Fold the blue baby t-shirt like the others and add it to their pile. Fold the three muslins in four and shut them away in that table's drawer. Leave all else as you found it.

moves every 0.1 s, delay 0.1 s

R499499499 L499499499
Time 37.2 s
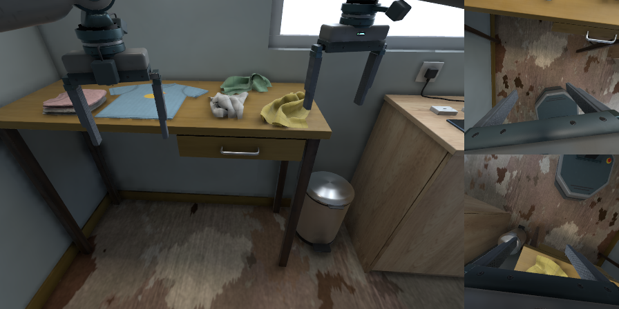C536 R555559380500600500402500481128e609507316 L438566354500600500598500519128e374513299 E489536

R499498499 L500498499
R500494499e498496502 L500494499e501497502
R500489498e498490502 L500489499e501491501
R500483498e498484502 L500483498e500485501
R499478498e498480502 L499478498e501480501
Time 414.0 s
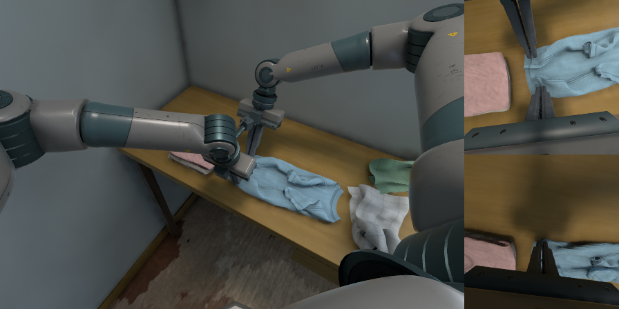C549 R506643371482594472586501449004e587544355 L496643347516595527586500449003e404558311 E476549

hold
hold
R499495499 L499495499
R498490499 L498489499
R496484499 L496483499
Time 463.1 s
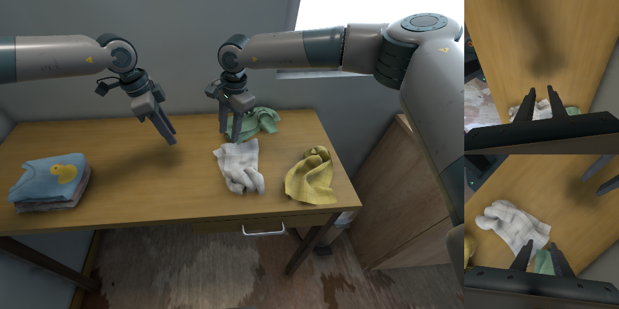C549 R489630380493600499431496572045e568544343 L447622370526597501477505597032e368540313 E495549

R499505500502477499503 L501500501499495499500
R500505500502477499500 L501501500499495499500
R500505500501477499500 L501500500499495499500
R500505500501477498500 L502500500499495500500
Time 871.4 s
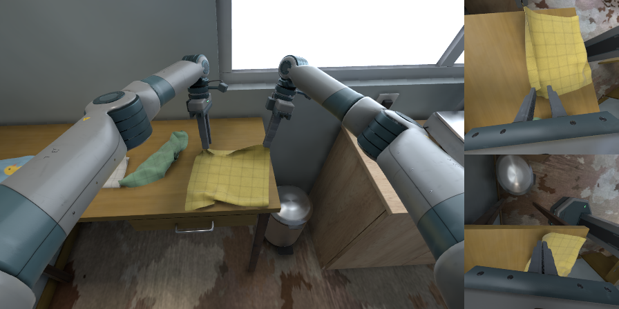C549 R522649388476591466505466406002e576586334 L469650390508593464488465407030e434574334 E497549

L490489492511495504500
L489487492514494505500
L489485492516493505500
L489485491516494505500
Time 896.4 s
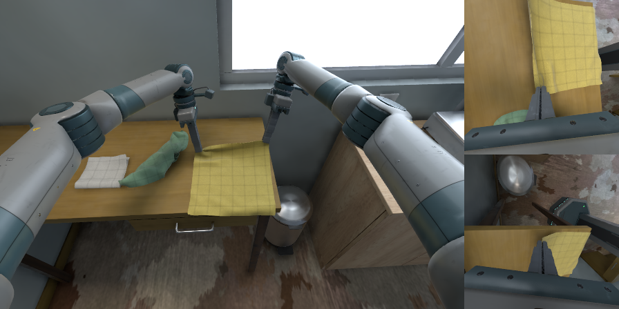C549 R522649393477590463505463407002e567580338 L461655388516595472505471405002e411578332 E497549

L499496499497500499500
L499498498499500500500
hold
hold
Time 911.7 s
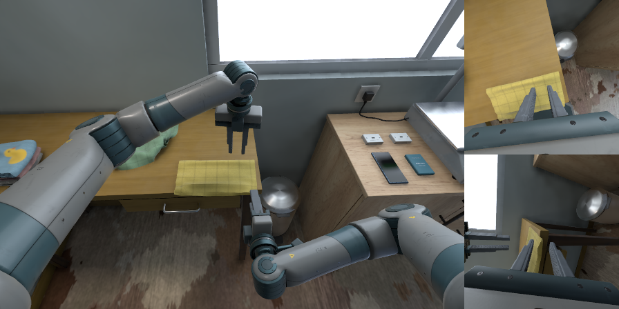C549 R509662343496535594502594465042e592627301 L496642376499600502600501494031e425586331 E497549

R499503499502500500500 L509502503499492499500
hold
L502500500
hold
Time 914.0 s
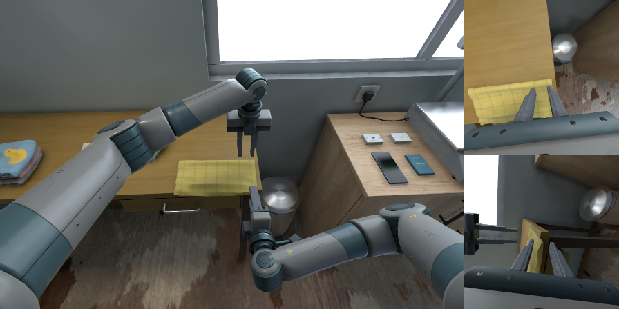C549 R509663348496533594502594467042e592626301 L504650378500600500600500504031e434589331 E497549

R499496509 L505514500
R499496507500500500488 L503512500
L501510499
R499497500500500499490 L501508499
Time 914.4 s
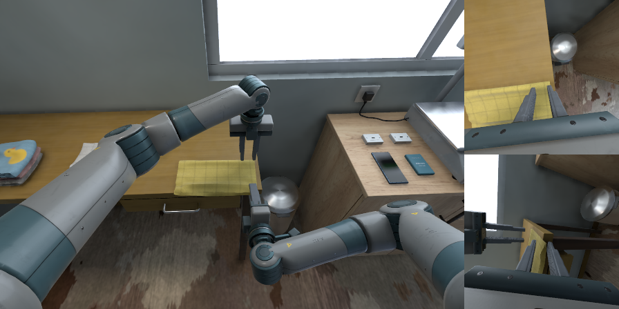C549 R508662351496533594501594467030e593625303 L506655379500600500600500504031e436591330 E497549

R499498497 L500507499
R499497497500500500492 L500506499
R499499497 L500505499
R499500497500500500488 L500505499
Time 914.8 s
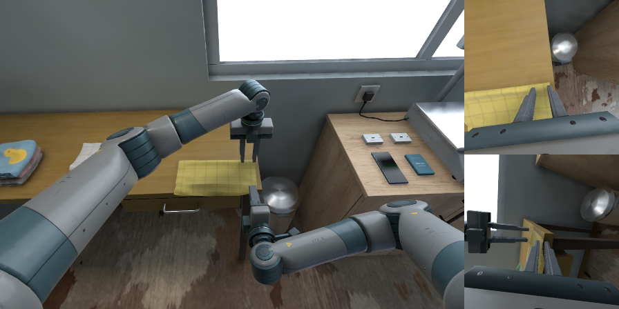C549 R508662351496534594502594466012e593625303 L506658379500600500600500504031e437593329 E497549

R500502496 L500504499
R500504496 L499504499
Re499499501 L499503499
L499503499
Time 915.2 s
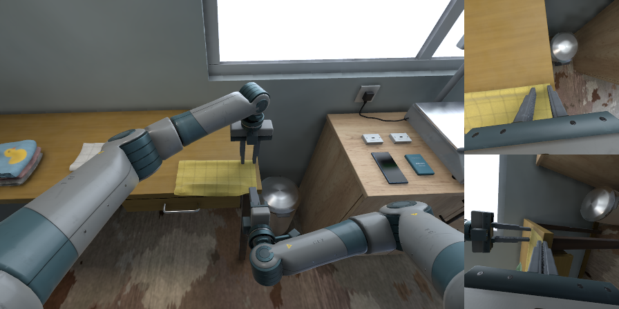C549 R508662350496533594502594467003e593625302 L506660379500600500600500504031e437594329 E497549

R499502498 L499504499
L500506499
L500505499
L499502499500499500497
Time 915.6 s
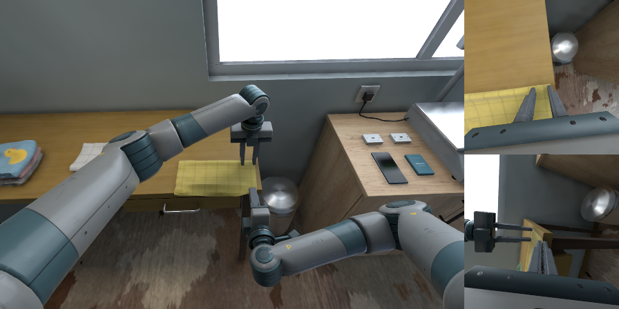C549 R508662350496533594502595467003e592625303 L506662379500600500600500504031e438595328 E497549

L498500499
L497500499500500500495
hold
L496500499500500500496
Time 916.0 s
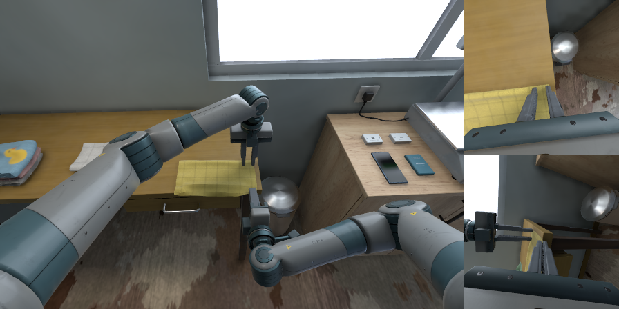C549 R508662350496533594502595467003e592625303 L506662379500600500600500504023e438595328 E497549

hold
L496500499500500500496
L496500499
L496500499500500500496
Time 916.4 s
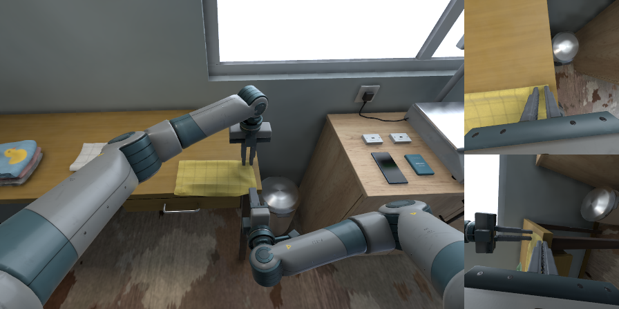C549 R508662350496533594502595467003e592625303 L505662379500600500600500504015e437595328 E497549

L496500499
L496500499500500500494
L496500499500500500494
L495500499
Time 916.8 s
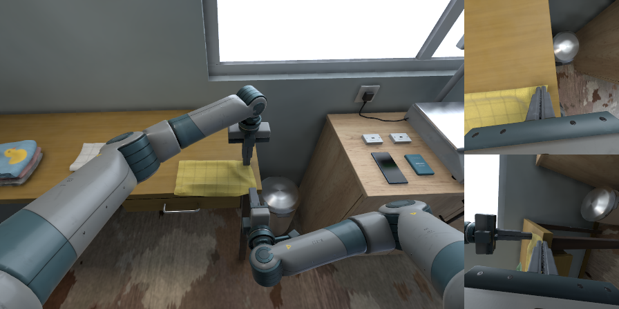C549 R508662350496533594502595467003e592625303 L505662379500600500600500504002e436595328 E497549

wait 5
L498500499
hold
hold
L498498499
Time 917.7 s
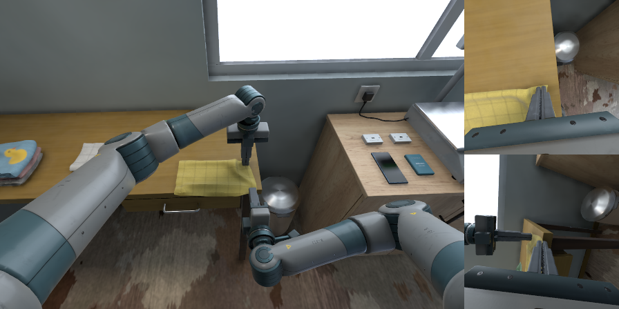C549 R508662350496533594502595467003e592625303 L504662379500600500600500504002e435595328 E497549

L498494499e500494503
L499491499
L499488499
L500488498500500500495
L499488498
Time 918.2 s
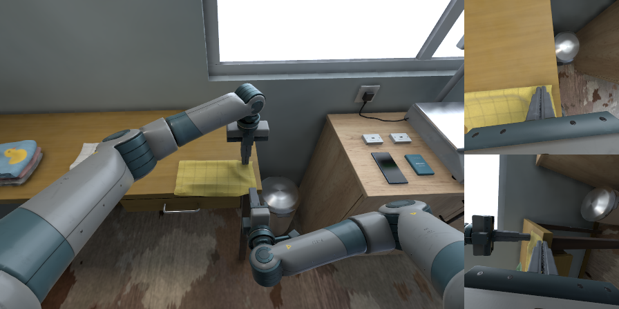C549 R508662350496533594502595467003e592625303 L503660379500600500600500504001e434594329 E497549

L499490498
L499494499
hold
hold
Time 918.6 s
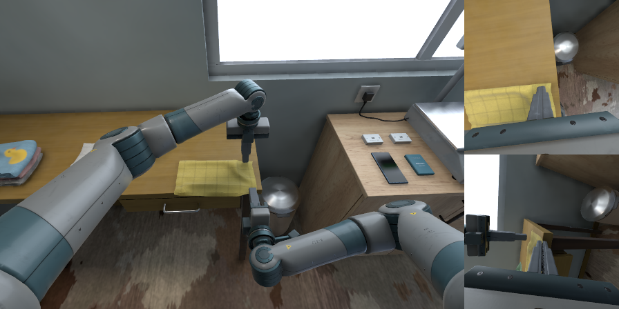C549 R508662350496533594502595467003e592625303 L503657378500600500600500504000e434593330 E497549

hold
hold
L498500498500500500530
L497500497500500500540
L496502496500500500540
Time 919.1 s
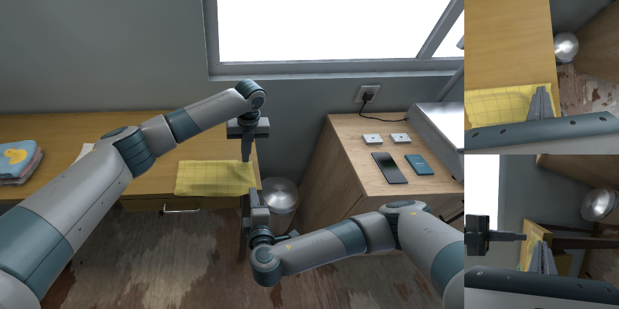C549 R508662350496533594502595467003e592625303 L503657378500600500600500504016e434593330 E497549

L496503496500500500513
L496505496
L497507497
L498507498
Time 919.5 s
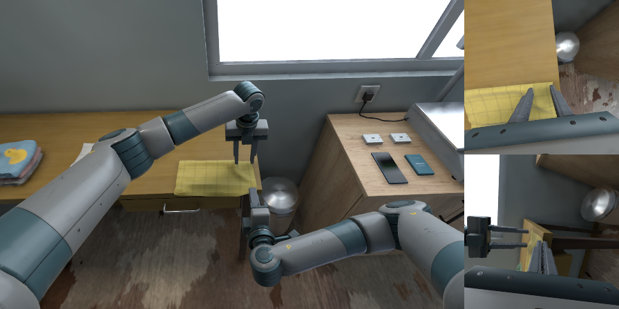C549 R508662350496533594502595467003e592625303 L502659377500600500600500504044e433594329 E497549

L499507499
L499508499
L499509498
hold
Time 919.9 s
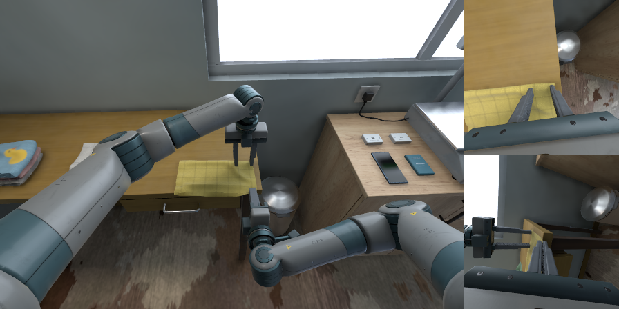C549 R508662350496533594502595467003e592625303 L502662377500600500600500504044e433595329 E497549

L499503499
hold
L499502499500500500494
hold
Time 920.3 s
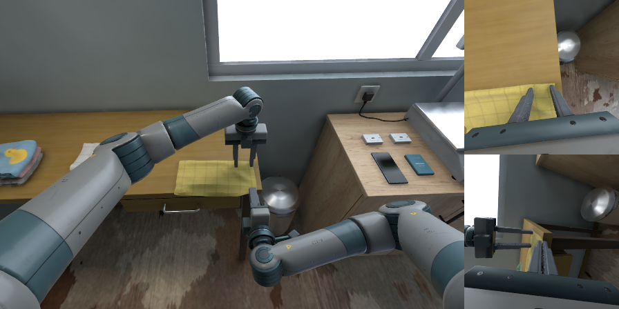C549 R508662350496533594502595467003e592625303 L502662377500600500600500504043e433596328 E497549

hold
hold
L498501499500500500496
hold
L498502499500500500494
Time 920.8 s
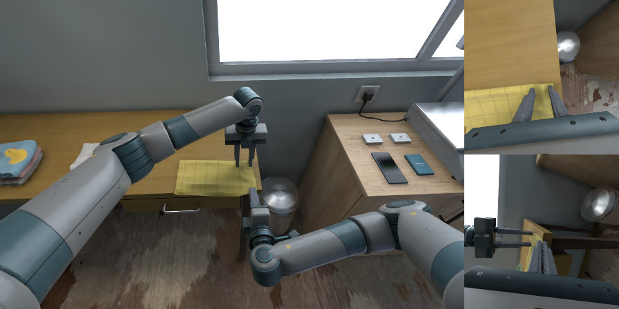C549 R508662350496533594502595467003e592625303 L502662377500600500600500504035e432596328 E497549

hold
L498502499500500500495
hold
L498501499
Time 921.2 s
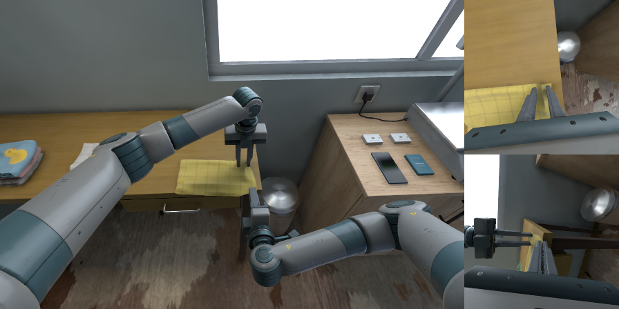C549 R508662350496533594502595467003e592625303 L502662377500600500600500504024e432596328 E497549

L498501499500500501496
hold
L498501499
hold
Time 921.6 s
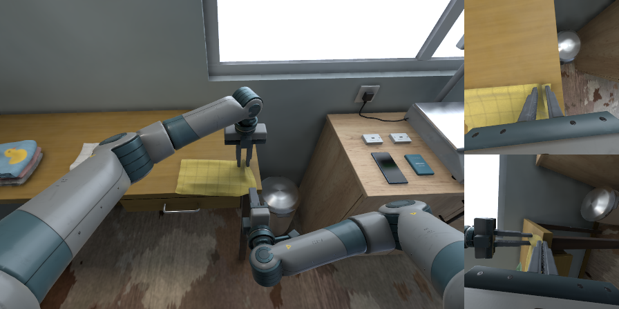C549 R508662350496533594502595467003e592625303 L502662377500600500600500504021e432596328 E497549

L498501499500500500495
hold
L498501499
hold
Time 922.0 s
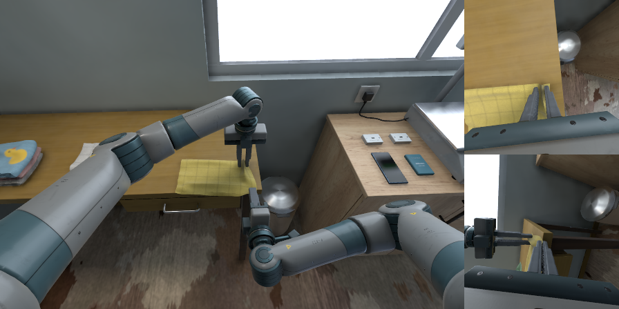C549 R508662350496533594502595467003e592625303 L502662377500600500600500504016e432596328 E497549

L498501499500500500495
hold
L498501499
hold
L498501499500500500495
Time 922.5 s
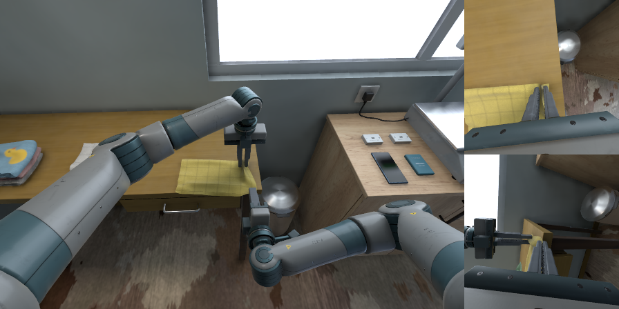C549 R508662350496533594502595467003e592625303 L501662377500600500600500504011e432596328 E497549

L497501499500500500495
hold
hold
hold
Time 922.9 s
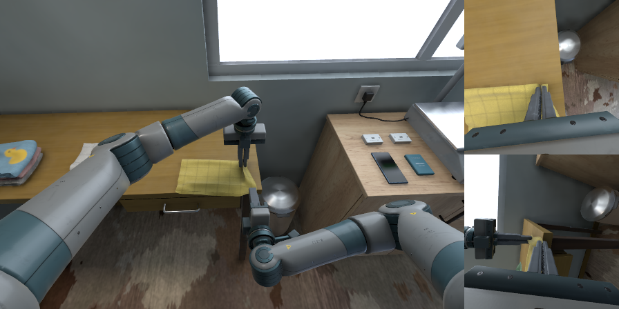C549 R508662350496533594502595467003e592625303 L501662377500600500600500504004e431596328 E497549

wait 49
R502499498499499498500 L499498499
R504496498499499496500 L501496499
R507492498499498494500 L503492499
R510490498499498493500 L506488499
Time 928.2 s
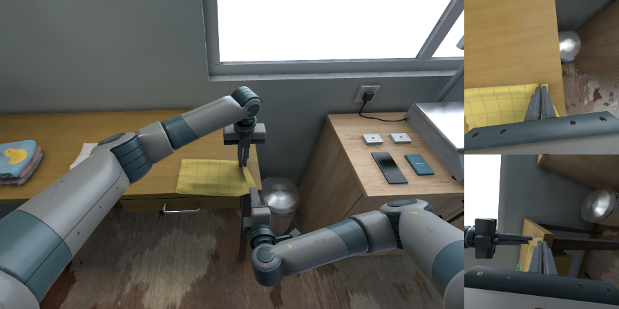C549 R509662350496533594504594467002e593624303 L501662377500600499600500504004e431596328 E497549

R514488498500497491500 L508487499
R515488498501497491500 L510489499
R516489498501497492500 L511491499
R518491498501498493500e516486503 L513492499
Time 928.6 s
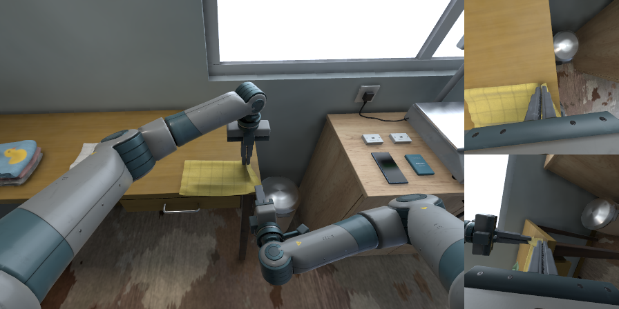C549 R514658350496534594515593467002e597621304 L504658377500600499600500504004e434594329 E497549

R519492499500498493500 L515493500
R520493499500498493500 L517494500
R521494499500498494500 L519495500
R522494499501498494500 L520495500
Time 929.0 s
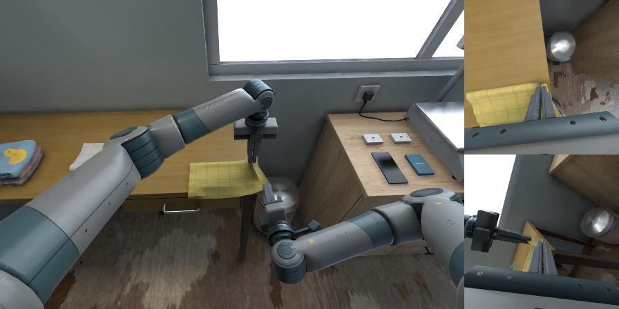C549 R520656350496534594523592468002e603616305 L510656377500600499600500504004e439592329 E497549

R523494499501498494500 L522496500
R524495499500498494500e521482497 L524496500
R524497499500499494500 L525497500
R524497499500499494500 L524497500
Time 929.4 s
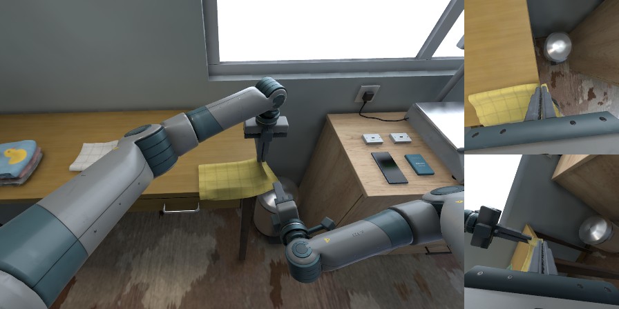C549 R528654350496533594530590469002e610611303 L518655377500600499600500504004e447591329 E497549

R521498499500499495500 L521498500
R516498499500499496500 L517498500
R509499499 L510499500
R504499499 L504499500501500500500
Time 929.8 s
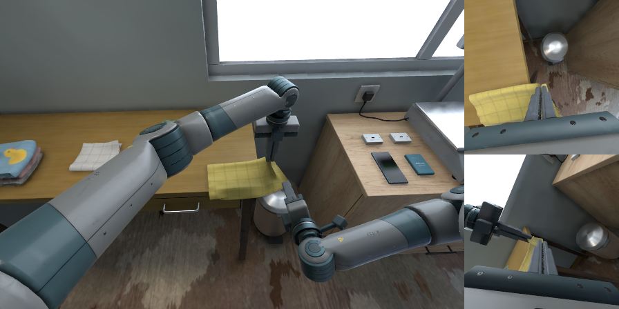C549 R535654350496534594535589470002e616606301 L525655377500600499600500504004e455589328 E497549

L500499499
hold
hold
hold
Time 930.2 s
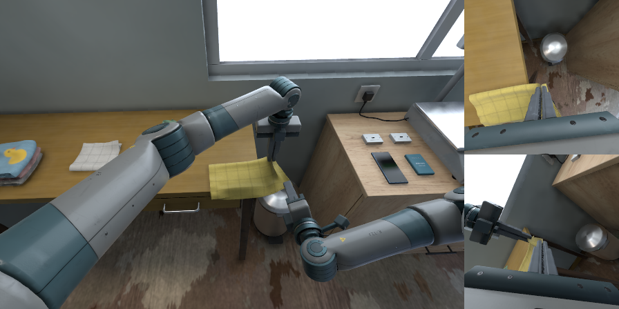C549 R536654350496534594536588470002e617605301 L526655377500600500600500504004e456588328 E497549

R500498499500499498500 L499497499
R499497499500499497500 L499496500e500494501
R498495499500498496500 L499495500500500499500
R497494499501498495500 L499494500501500498500
R497493499501498493500 L499493500
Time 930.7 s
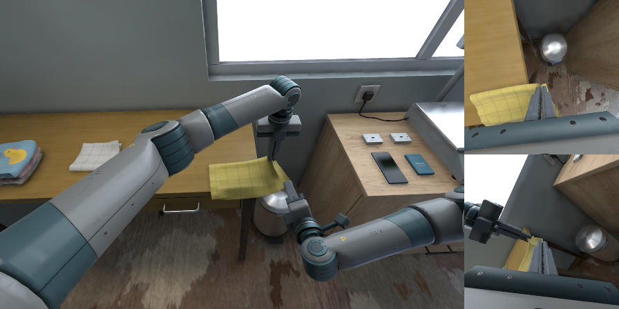C549 R536653350496534594538587470002e617605301 L526654378500600500600500504004e456587328 E497549

R496492499501498492500 L499492500500500497500
R494491499500497491500 L499491500500500497500
R493490499500496490500 L498491499500500497500
R491488499500495487500e491491515 L497490499500500495500
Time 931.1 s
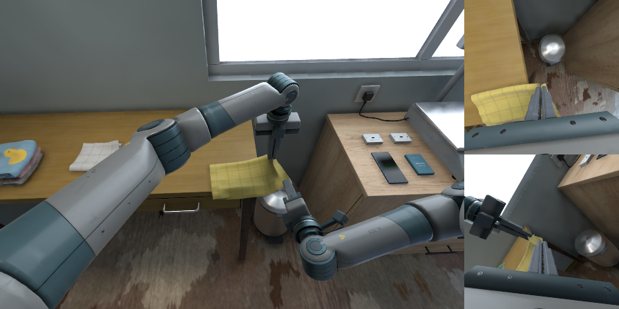C549 R535651351496533594546584472002e616604303 L526652378503600500600497504004e454587329 E497549

R489486498501494484500 L495490499500500494500
R486485498501494481500 L491490499501500493500
R484485498501493480500e484497515 L488491498501500492500
R482485498501493480500e484503510 L485491498500500492500
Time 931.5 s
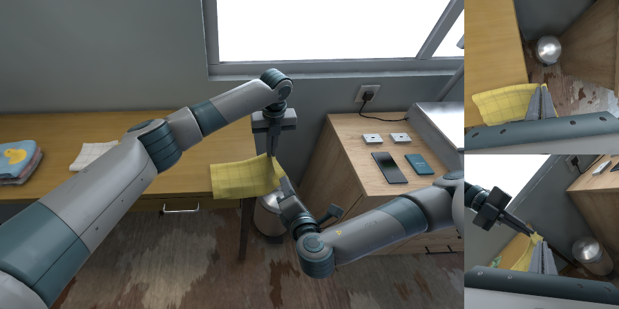C549 R531647350496534594562575476002e612602308 L525649378509600500599491504004e448588330 E497549

R481486498501493480500e485508506 L485491498500500492500
R481488497501493479500e484510506 L485493498500500492500
R480490498501493479500e481507509 L485495498500500492500
R479492498501492479500e481509507 L484496498500500491500
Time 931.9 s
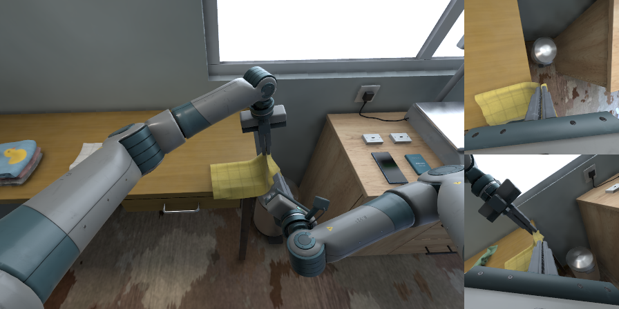C549 R526642350496534594580558482002e607604311 L520646378519598501598481504004e438591330 E497549

R478493498501492478500e482513503 L484496498500500491500
R478494497501492478500e483518498 L483496498501500491500
R478494497502492478500e483520496 L483497498501500491500
R477495497502492478500e482521495 L482497498501500491500
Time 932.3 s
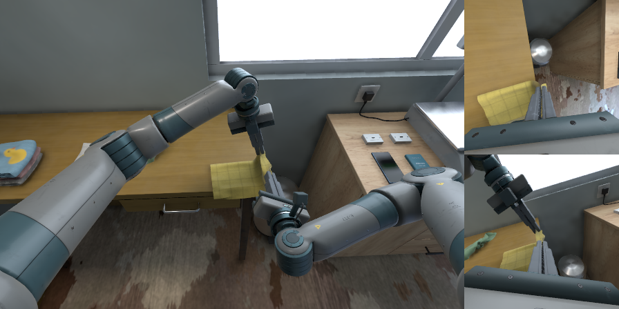C549 R519640350496534594593535491002e601608313 L515645377529596501596471504004e427595328 E497549

R477496497501492478500e481522494 L483498498500500491500
R476497497501492478500e480519496 L483498498500500491500
R477497497501492478500e479516498 L484498498500500492500
R477499497501492478500e479514500 L484500498500500492500
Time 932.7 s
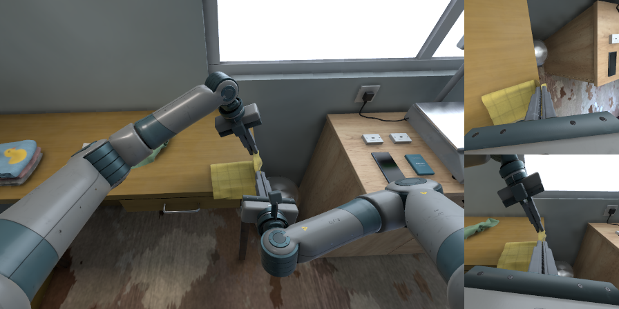C549 R511639349497534594600510500002e594615311 L510645377539592502592461504004e417600325 E497549

R478501497501492478500e479513500 L485500498501500492500
R478503497501492478500e479513499 L485502498501500492500
R478505497501492479500e480513497 L486502498501500492500
R479506498501492480500e482513496 L487503498500500492500
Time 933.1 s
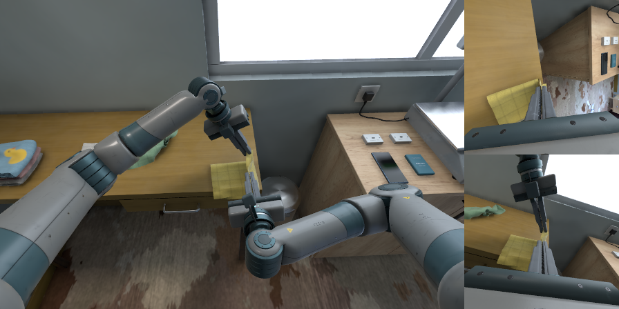C549 R504639349497534594598483510002e586620311 L504645377547588502588453504004e409604321 E497549

R480507498501493481500e483514494 L489504498500500493500
R483507498501494483500e486514492 L490504499500500494500
R485506497501494485500e488514490 L492504499500500494500
R488506497501495488500e492512491 L493503499
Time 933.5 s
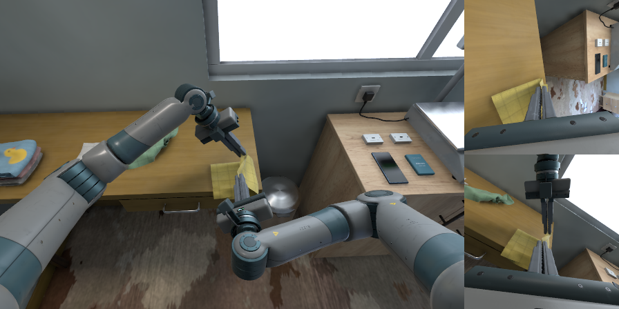C549 R497642349497534594591461517002e580625309 L500647376554584502584446504004e403608317 E497549

R490505497500496491500e493509493 L495502499500500496500
R494503498e496505495 L497501499
R497501498500499497500e499502498
Re500501500
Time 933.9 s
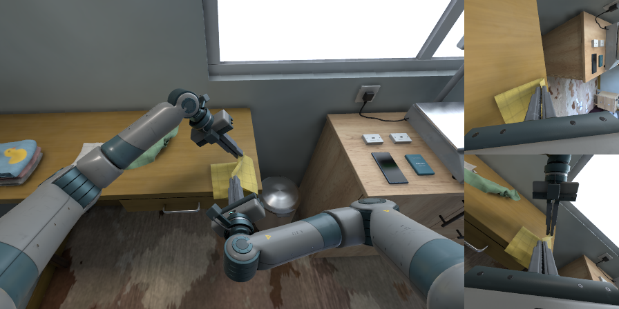C549 R493644348496534594584450521002e577629306 L498648376559581502581441504004e401610315 E497549

hold
hold
hold
R496501498500498497500e498504495 L497500499501499499500
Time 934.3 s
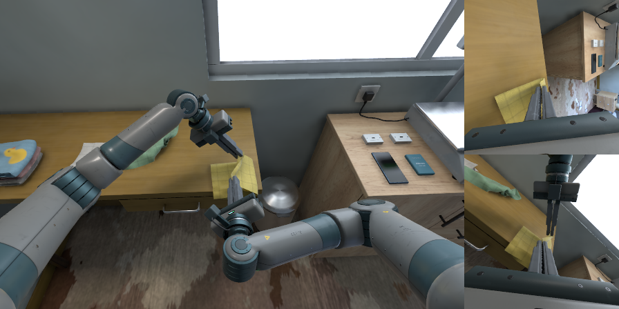C549 R493644348497534594583449521002e577629306 L498648376559581502581441504004e401610315 E497549

R491504497500497493500e494510491 L494502499501499497500
R486509496501495488500e489514487 L490504498501500494500
R482512495501494484500e486514488 L488506497501500492500
R482513495501493482500e484509494 L487507497501500491500
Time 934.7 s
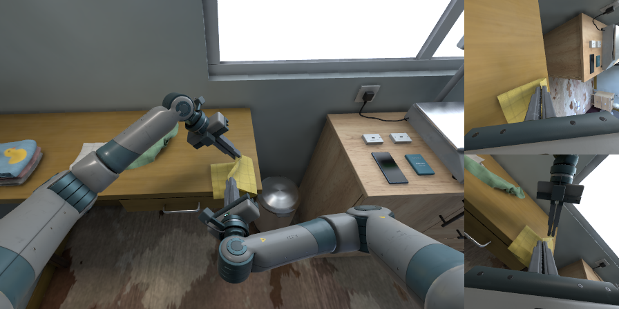C549 R490646348497533594577441524002e575632304 L496649376562578502578438503004e398612313 E497549

R482515495501493482500e484503501 L487508497501500491500
R483515495500493482500 L488509498501500490500
R485516495500493483500 L489510498501499491500
R486517495500493483500 L490510498501499490500
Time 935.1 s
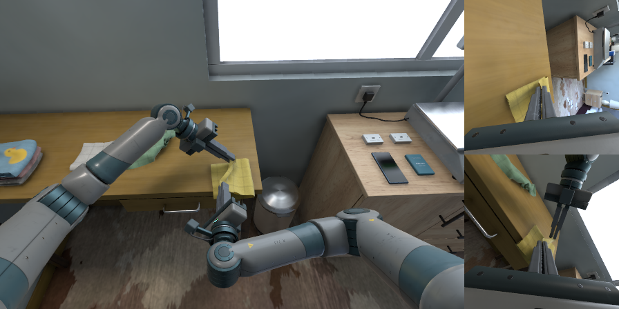C549 R484651347497533594561426528002e569634303 L492652375570571502571430503004e393616307 E497549

R488517494500493483500 L490510498501499491500
R490515494500494485500 L492509499501499492500
R492513495500495488500 L494507499501499493500
L497504500
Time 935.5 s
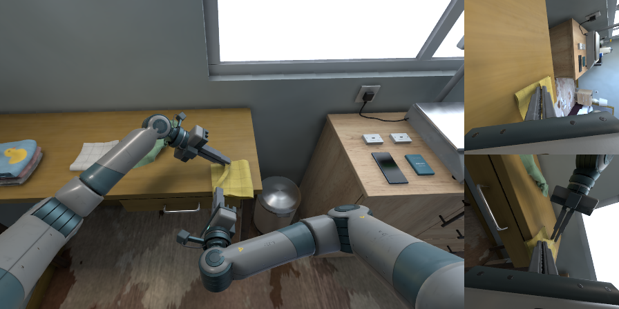C549 R481657347497533594543415531002e565634305 L488656374577564503564423503004e391621301 E497549

R498504497499498497500
hold
hold
L502498500
L502498500500500500500
